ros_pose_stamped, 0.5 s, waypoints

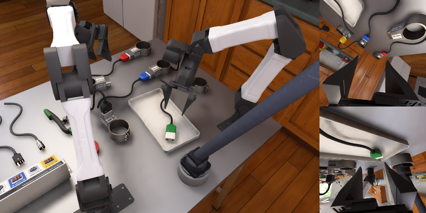R 196 -71 877, -32 61 -73, -86 -52 -5, 61. L 479 55 961, 3 -73 -68, 85 37 -36, 75. Camera -234 371 1533, 52 -45 -73, -59 -80 7
right_pose: {position: {x: 0.1960, y: -0.0714, z: 0.8765}, orientation: {x: -0.814, y: 0.449, z: 0.307, w: 0.203}}
right_gripper: {position: 0.0613}
left_pose: {position: {x: 0.4789, y: 0.0555, z: 0.9611}, orientation: {x: 0.444, y: 0.802, z: -0.340, w: 0.208}}
left_gripper: {position: 0.0746}

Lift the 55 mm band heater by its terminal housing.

right_pose: {position: {x: 0.2317, y: -0.1600, z: 0.9217}, orientation: {x: -0.648, y: 0.660, z: 0.239, w: 0.295}}
left_pose: {position: {x: 0.4373, y: 0.0000, z: 1.0002}, orientation: {x: 0.213, y: 0.852, z: -0.471, w: 0.086}}
